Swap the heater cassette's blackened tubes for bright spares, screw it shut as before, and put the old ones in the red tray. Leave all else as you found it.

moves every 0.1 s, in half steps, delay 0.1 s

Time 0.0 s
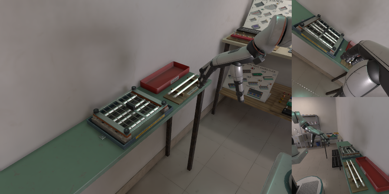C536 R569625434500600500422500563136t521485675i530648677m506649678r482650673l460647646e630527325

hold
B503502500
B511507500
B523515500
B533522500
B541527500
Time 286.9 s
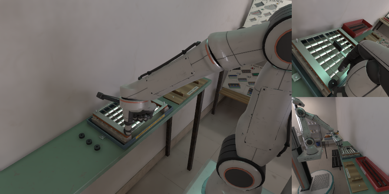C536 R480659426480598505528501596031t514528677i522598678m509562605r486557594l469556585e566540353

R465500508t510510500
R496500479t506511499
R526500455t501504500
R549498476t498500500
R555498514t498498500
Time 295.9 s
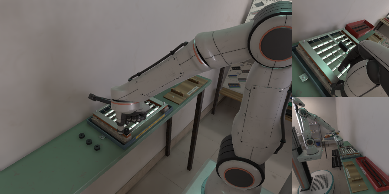C536 R475660424480598506529500596022t524537676i522598678m509562605r486557594l470556585e560540355

hold
R501500498498500499500
Rt499499500
hold
R505498503
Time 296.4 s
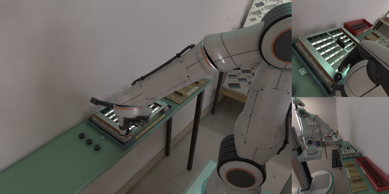C536 R477660420480598506529500596024t522535677i522598678m509562605r486557594l470556585e564540354

R529498517
R548498528
R529498526
R492498518
R467500513
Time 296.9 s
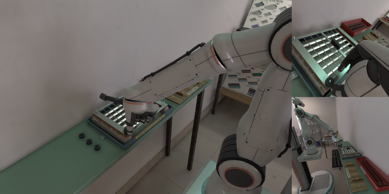C536 R483660425480598505528501596025t520533677i522598678m509562605r486557594l470556585e568540352

R457500514
R455500513t509505500
R463498508t512510500
R492498482t511513499
R521500452t503505500
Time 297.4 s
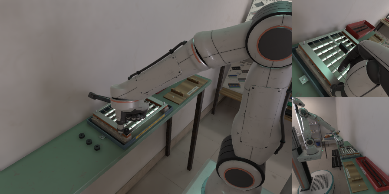C536 R474660427480598506528500596024t523535677i522598678m509562605r486557594l470556585e559540356

R522498459t498499500
R509500484
hold
hold
R500486500t499499500
